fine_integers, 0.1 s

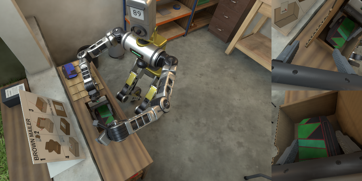R 511 90 778, 23 73 -64, 95 -30 0, 91. L 602 214 901, 7 -54 -84, -99 -13 0, 84. Base. Camera 722 518 1681, -45 -37 -81, -66 75 2
51141,8967,77811,-19886,-14547,-9325,9075,60168,21395,90135,20313,-17775,6034,8400,0,0,0

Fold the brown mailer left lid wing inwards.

51100,8965,77511,-19907,-14540,-9270,7773,60163,21393,90144,20310,-17777,6025,4400,3,1,1
